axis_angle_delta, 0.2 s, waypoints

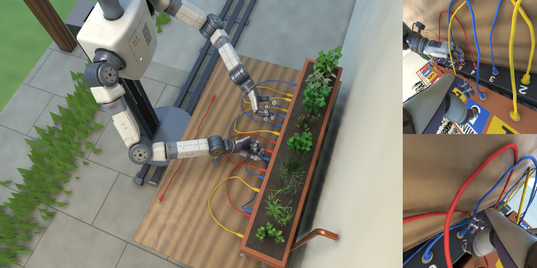R 696 -199 51, 98 -16 -15, 5 84 -54, 25, tips 15 26 125, 23 67 125, 6 66 125, -10 40 66, -22 39 60. L 707 -18 169, 99 4 -16, 6 83 55, 27, tips 15 -26 124, 24 -68 125, 6 -68 125, -10 -40 66, -21 -39 59. Base. Camera 746 -736 1422, -23 37 -90, 94 32 -10

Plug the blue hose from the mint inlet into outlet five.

right position: 0.2 0.1 -1.4; rotation: -0.22 0.97 0.08 0.2; gripper: 0.8; thumb: 0.0 1.0 -0.1; index: 0.0 -1.0 0.0; middle: 0.0 -0.8 0.0; ring: 0.0 0.0 -0.1; little: 0.0 0.0 0.0
left position: 0.0 0.0 0.0; gripper: 2.7; thumb: 0.0 0.0 0.0; index: 0.0 -0.1 0.0; middle: 0.0 0.0 0.0; ring: 0.0 0.0 0.0; little: 0.0 0.0 -0.1
base: 0.0 0.0 0.0
